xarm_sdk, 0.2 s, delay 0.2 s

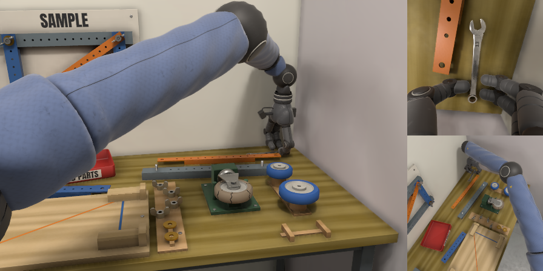R 720 -1001 5, 6 0 -100, 100 -5 6, 18, tips 0 -21 158, 15 20 160, -15 20 160. Base. Camera -316 -415 434, 91 -28 -30, -30 -96 -2
arm.set_servo_cartesian([720.3, -1001.3, 5.2, 176.6, -0.1, 87.2])
arm.set_gripper_position(102)
arm.move_thumb(0.0, -21.3, 158.1)
arm.move_index(15.2, 19.6, 159.9)
arm.move_middle(-15.2, 19.6, 159.9)
base.move(0.0, 0.0, 0.0)

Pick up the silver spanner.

arm.set_servo_cartesian([720.1, -1001.3, -0.7, 176.4, -0.1, 87.2])
arm.set_gripper_position(104)
arm.move_thumb(0.0, -21.3, 158.2)
arm.move_index(15.2, 19.9, 160.1)
arm.move_middle(-15.2, 19.9, 160.1)
